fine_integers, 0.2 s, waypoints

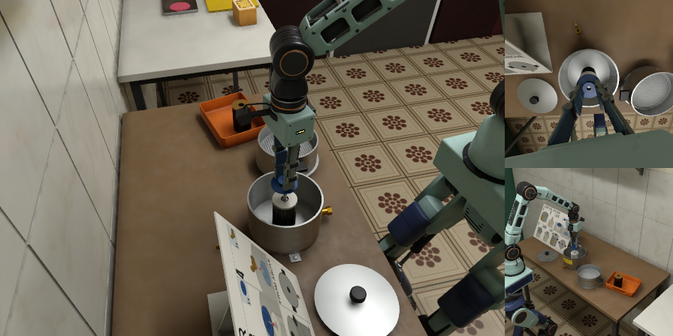R 485 -103 175, 1 0 -100, 13 -99 1, 27. Camera 701 436 761, -19 -69 -70, -96 29 -3
48533,-10297,17470,31301,1990,171,2675

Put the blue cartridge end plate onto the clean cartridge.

48335,-10056,16302,31305,1897,124,1707
